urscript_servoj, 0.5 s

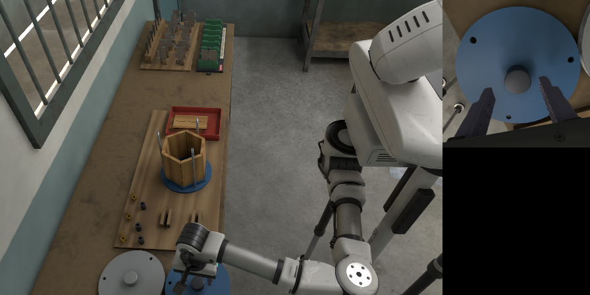R joints -86 91 87 106 88 93 -100, 647 270 882, -1 -1 -100, 99 -16 -1, 58. Torso joints 600. Camera 585 653 1829, 0 -68 -73, -100 -2 1
servoj([-1.5076, 1.5896, 1.5190, 1.8449, 1.5308, 1.6211, -1.7465])
rq_move(120)
set_torso([0.600])

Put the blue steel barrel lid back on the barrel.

servoj([-1.5023, 1.5721, 1.5529, 1.8467, 1.5681, 1.5953, -1.7434])
